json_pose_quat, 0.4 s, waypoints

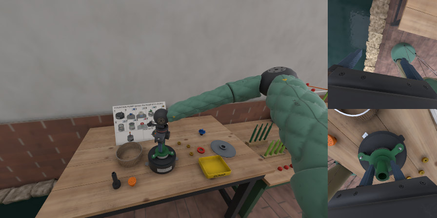R 663 -119 130, 0 0 -100, 86 -50 0, 46. L 387 578 342, 0 0 -100, 0 -100 0, 110. Base. Camera 149 -16 641, 88 -19 -44, -21 -98 0
{"right": {"position": [0.663, -0.119, 0.130], "rotation": [0.001, -0.867, -0.498, 0.000], "gripper": 0.046}, "left": {"position": [0.387, 0.578, 0.342], "rotation": [0.001, -1.000, 0.000, 0.001], "gripper": 0.110}, "base": [0.000, 0.000, 0.000]}

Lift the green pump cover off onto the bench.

{"right": {"rotation": [0.001, -0.867, -0.498, 0.001], "gripper": 0.000}, "left": {"rotation": [0.001, -1.000, 0.000, 0.000]}, "base": [0.000, 0.000, -0.001]}
